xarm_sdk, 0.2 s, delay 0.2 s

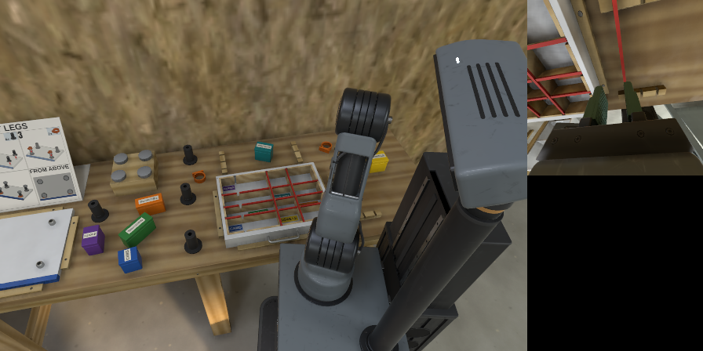R -28 -342 106, 0 0 -100, -97 -26 0, 28. Base. Camera 192 444 957, 4 -69 -73, -100 -5 -1
arm.set_servo_cartesian([-28.1, -341.5, 105.6, -179.8, 0.0, -75.1])
arm.set_gripper_position(257)
base.move(0.0, 0.0, 0.0)

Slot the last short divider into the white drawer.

arm.set_servo_cartesian([-46.0, -342.8, 87.4, -180.2, 0.0, -75.1])
